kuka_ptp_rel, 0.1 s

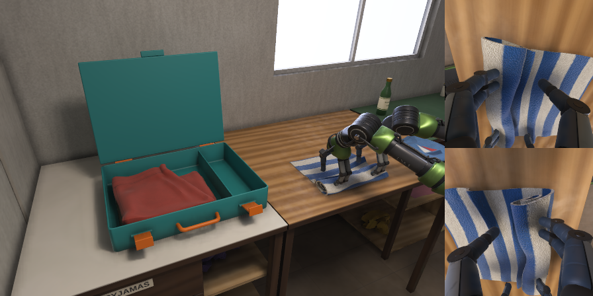R joints -39 35 70 -38 -78 -124, 626 121 43, 10 -3 -100, -95 30 -10, 64, tips 0 -41 145, 12 41 147, -12 40 147. L joints 10 23 89 20 -71 153, 680 282 44, 10 -3 -99, 95 -30 10, 64, tips 0 41 146, 12 -40 147, -12 -40 147. Torso joints 555. Base. Camera 252 1156 620, 68 -58 -46, -65 -76 -1

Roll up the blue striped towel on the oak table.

R: PTP_REL {A1 -0.50, A2 -0.39, A3 0.70, A4 -0.17, A5 -0.55, A6 0.18}
R: GRIP(64.6)
L: PTP_REL {A1 0.56, A2 -0.89, A3 1.37, A4 0.83, A5 -0.25, A6 -0.24}
L: GRIP(64.3)
